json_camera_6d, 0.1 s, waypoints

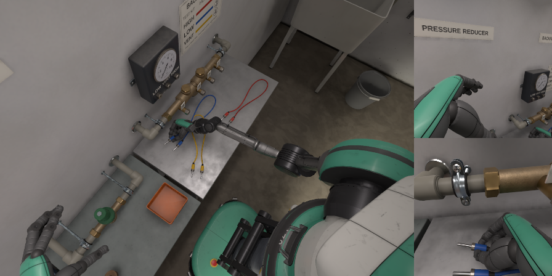R -157 -1 1057, -56 66 50, -61 -74 29, 1, tips 16 35 125, 16 58 126, 6 44 67, -10 40 60, -21 39 54. L -247 183 451, 18 -40 90, 68 71 18, 96, tips 15 12 123, 21 -106 124, 4 -106 125, -13 -107 122, -28 -104 102. Base. Camera 990, 7 -40 -91
{"right": {"position": [-0.157, -0.001, 1.057], "rotation": [-0.563, 0.143, -0.814, -0.608, -0.739, 0.291], "gripper": 0.001, "thumb": [0.016, 0.035, 0.125], "index": [0.016, 0.058, 0.126], "middle": [0.006, 0.044, 0.067], "ring": [-0.010, 0.040, 0.060], "little": [-0.021, 0.039, 0.054]}, "left": {"position": [-0.247, 0.183, 0.451], "rotation": [0.711, -0.580, -0.397, 0.680, 0.711, 0.179], "gripper": 0.096, "thumb": [0.015, 0.012, 0.123], "index": [0.021, -0.106, 0.124], "middle": [0.004, -0.106, 0.125], "ring": [-0.013, -0.107, 0.122], "little": [-0.028, -0.104, 0.102]}, "base": [0.000, 0.000, 0.000]}

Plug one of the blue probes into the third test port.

{"right": {"position": [-0.146, 0.000, 1.047], "rotation": [-0.557, 0.145, -0.818, -0.607, -0.744, 0.282], "gripper": 0.000, "thumb": [0.016, 0.050, 0.120], "index": [0.018, 0.043, 0.121], "middle": [0.006, 0.044, 0.065], "ring": [-0.010, 0.041, 0.058], "little": [-0.021, 0.040, 0.053]}, "left": {"position": [-0.246, 0.183, 0.451], "rotation": [0.711, -0.580, -0.397, 0.680, 0.711, 0.180], "gripper": 0.096, "thumb": [0.015, 0.012, 0.123], "index": [0.021, -0.106, 0.124], "middle": [0.004, -0.106, 0.125], "ring": [-0.013, -0.107, 0.122], "little": [-0.028, -0.104, 0.102]}, "base": [0.000, -0.001, 0.000]}
